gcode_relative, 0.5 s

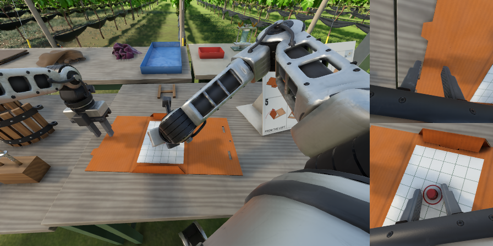R 422 -158 25, 61 -5 -79, -9 -100 0, 36. L 546 18 34, -6 -8 -99, -56 -82 10, 39. Base. Head -33 44. Camera 109 -45 400, 61 -39 -69, -54 -84 0

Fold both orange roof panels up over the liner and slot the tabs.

T1 G91 G1 X-9.0 Y-13.6 Z33.0 A0.9 B2.0 C-1.5 S40.2
